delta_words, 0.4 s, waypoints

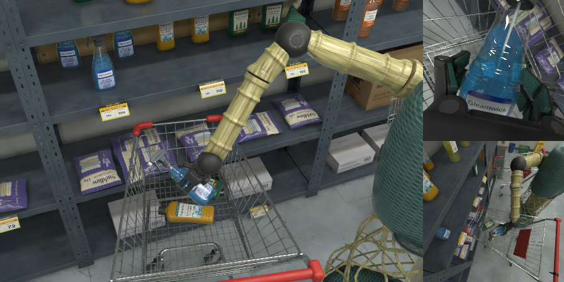R -80 1335 1177, -37 85 38, 53 -15 83, 86. Camera 1677, 1 69 72, 100 -1 0

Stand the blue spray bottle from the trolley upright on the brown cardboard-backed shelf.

R left 20 up 90 away 50 tipaway 9 cw 3 tipleft 12 close 10
